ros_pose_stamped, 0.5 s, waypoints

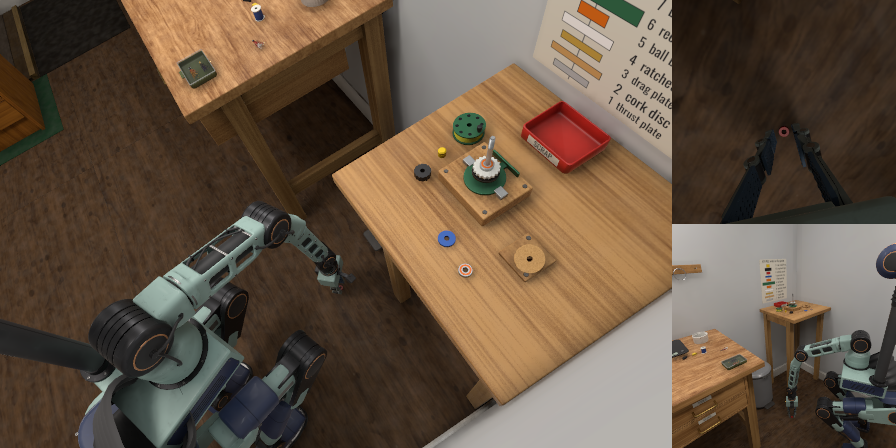R 442 2 32, 0 0 -100, -93 -37 0, 30. Base. Camera 187 -513 1479, 27 40 -87, 56 -80 -19
pose: {position: {x: 0.4419, y: 0.0016, z: 0.0323}, orientation: {x: 0.829, y: -0.560, z: -0.001, w: 0.002}}
gripper: {position: 0.0300}
base: {forward: 0.0000, left: 0.0000, turn_left: 0.000}

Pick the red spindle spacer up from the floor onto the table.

pose: {position: {x: 0.4413, y: 0.0011, z: 0.0219}, orientation: {x: 0.829, y: -0.560, z: -0.001, w: 0.002}}
base: {forward: 0.0001, left: 0.0000, turn_left: 0.000}
